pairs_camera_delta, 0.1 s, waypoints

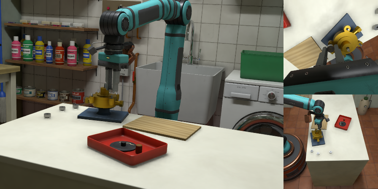R -106 -25 1210, -5 98 21, -73 -18 65, 23. Camera 351, 6 -98 -21

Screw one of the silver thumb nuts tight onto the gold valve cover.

position x=+0 y=+1 z=+0 rotation rx=+0.0 ry=-1.1 rz=-0.1 grip=-23
